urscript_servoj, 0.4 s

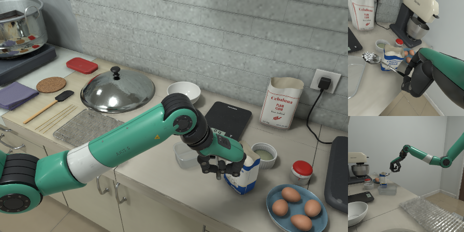R joints 46 29 85 -6 -80 18, 578 -506 150, 5 7 -100, 46 -89 -4, 0, tips 25 43 133, 28 67 135, 9 55 88. Camera 79 -635 754, 68 37 -63, 48 -88 1
servoj([0.7990, 0.5053, 1.4902, -0.1061, -1.3911, 0.3070])
rq_move(255)
set_thumb([0.025, 0.043, 0.133])
set_index([0.028, 0.067, 0.135])
set_middle([0.009, 0.055, 0.088])

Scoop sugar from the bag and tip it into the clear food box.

servoj([0.6567, 0.3900, 1.5918, -0.3182, -1.4618, 0.6101])
rq_move(254)
set_thumb([0.026, 0.047, 0.132])
set_index([0.028, 0.065, 0.135])
set_middle([0.008, 0.055, 0.088])
